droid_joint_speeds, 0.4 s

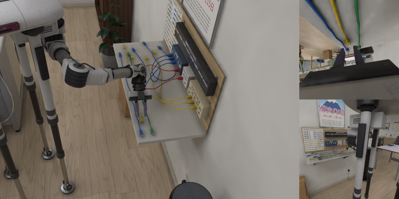R joints 102 99 -109 114 55 -97 129, 471 -477 839, -29 -65 -70, 91 -42 1, 27. Torso joints 598. Base. Camera -211 -1331 1988, 47 55 -69, 81 -58 8

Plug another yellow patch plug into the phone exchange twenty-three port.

[-0.01, -0.06, -0.06, -0.04, -0.07, 0.03, 0.01, 0.76, 0.000, 0.000, 0.000, 0.000]
